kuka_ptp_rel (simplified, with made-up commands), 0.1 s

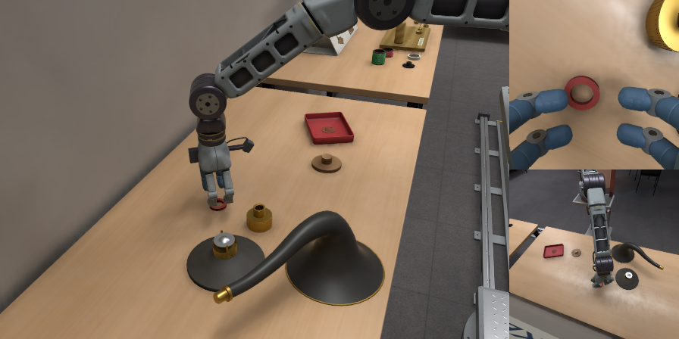R joints -25 76 49 0 55 -101, 888 313 39, 0 0 -100, -59 81 0, 40, tips 18 -28 130, 18 28 130, -18 28 130, -18 -28 130. Torso joints 534. Camera 478 1095 677, 31 -78 -54, -93 -36 -2

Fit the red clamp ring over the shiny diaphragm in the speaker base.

PTP_REL {A1 0.10, A2 -0.04, A3 0.12, A4 -0.01, A5 -0.10, A6 -0.09}
GRIP(40.5)
